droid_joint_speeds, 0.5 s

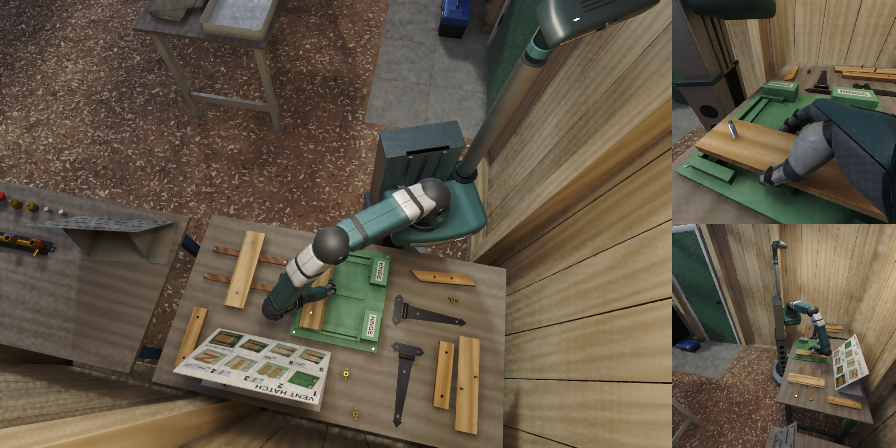R joints 69 72 75 86 -123, 162 -362 894, -63 23 -74, 35 94 -1, 69, tips 15 3 125, 21 84 126, 4 91 125. Torso joints 769. Base. Camera 487 -344 2198, -38 5 -92, 16 99 -1

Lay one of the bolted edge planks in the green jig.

[0.01, 0.04, -0.03, 0.00, 0.00, 0.43, 0.000, 0.000, 0.000, 0.000, 0.000, 0.000, 0.000, 0.000, 0.000, 0.000, 0.000, 0.000, 0.000]
